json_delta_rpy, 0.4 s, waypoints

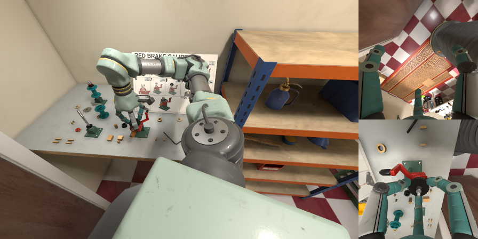R 371 -362 97, 0 0 -100, 25 97 0, 39, tips 0 -26 146, 25 14 146, -24 15 146. L 327 355 242, 0 0 -100, 0 -100 0, 142, tips 0 82 147, 71 -41 147, -71 -41 147. Base. Head -68 46. Camera 57 -78 504, 25 -65 -72, -93 -37 0

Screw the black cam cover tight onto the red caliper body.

{"right": {"position": {"x": 0.0, "y": -0.6, "z": 0.7}, "rotation": {"roll": -0.3, "pitch": 0.0, "yaw": -1.0}, "grip": 0.31, "thumb": {"thumb_x": 0.0, "thumb_y": -3.2, "thumb_z": 0.2}, "index": {"index_x": 2.5, "index_y": 1.7, "index_z": 0.4}, "middle": {"middle_x": -3.0, "middle_y": 1.5, "middle_z": 0.4}}, "left": {"position": {"x": -0.1, "y": -0.1, "z": 0.0}}, "head": {"pan": 0.1, "tilt": 0.0}}
